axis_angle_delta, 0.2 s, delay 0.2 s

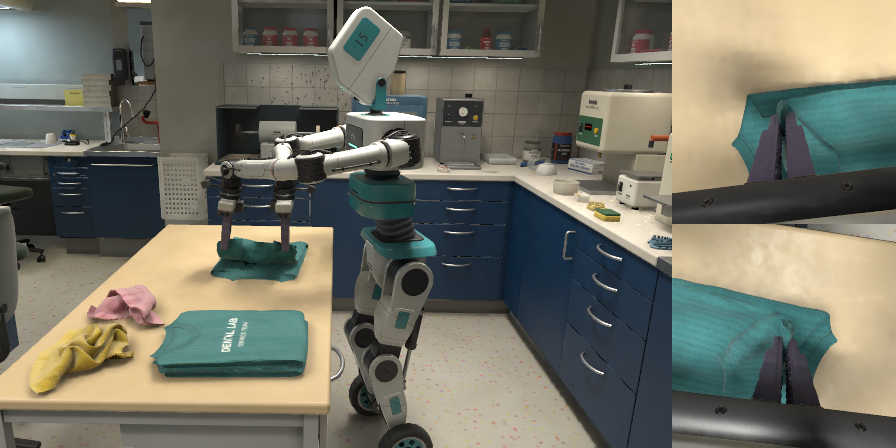R 401 113 892, -1 -5 -100, 25 97 -5, 6. L 592 50 891, 12 -8 -99, -26 -97 5, 6. Base. Camera 672 1827 1442, -24 -93 -26, -97 24 2

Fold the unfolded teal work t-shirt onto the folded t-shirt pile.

right position: 0.4 1.2 -3.4; rotation: 0.68 -0.74 0.03 0.3; gripper: 0.7
left position: 0.5 1.1 -3.3; rotation: 0.14 -0.96 0.25 0.2; gripper: 0.7
base: 0.0 0.0 0.0
